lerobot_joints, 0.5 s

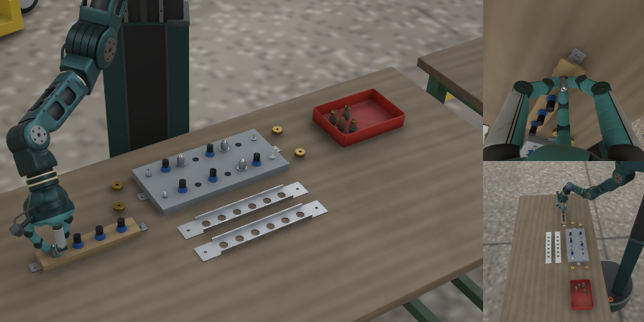R joints 26 36 46 36 -60 115, 578 -182 40, 0 0 -100, -89 -45 0, 13, tips 0 -15 152, 13 7 152, -13 7 153. Torso joints 813. Base. Camera 1784 60 1229, -77 9 -63, 8 100 4
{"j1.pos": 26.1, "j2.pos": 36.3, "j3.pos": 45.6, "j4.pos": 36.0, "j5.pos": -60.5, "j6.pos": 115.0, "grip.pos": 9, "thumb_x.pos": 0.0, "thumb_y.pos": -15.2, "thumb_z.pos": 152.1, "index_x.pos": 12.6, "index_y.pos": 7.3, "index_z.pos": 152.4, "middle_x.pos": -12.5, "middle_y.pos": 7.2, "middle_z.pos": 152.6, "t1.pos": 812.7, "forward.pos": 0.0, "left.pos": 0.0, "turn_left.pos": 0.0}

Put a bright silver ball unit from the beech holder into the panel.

{"j1.pos": 26.1, "j2.pos": 34.2, "j3.pos": 56.2, "j4.pos": 34.2, "j5.pos": -68.3, "j6.pos": 119.1, "grip.pos": 0, "thumb_x.pos": 0.0, "thumb_y.pos": -7.6, "thumb_z.pos": 148.6, "index_x.pos": 0.6, "index_y.pos": 0.8, "index_z.pos": 146.4, "middle_x.pos": -0.2, "middle_y.pos": 0.6, "middle_z.pos": 145.9, "t1.pos": 812.7, "forward.pos": 0.0, "left.pos": 0.0, "turn_left.pos": 0.0}
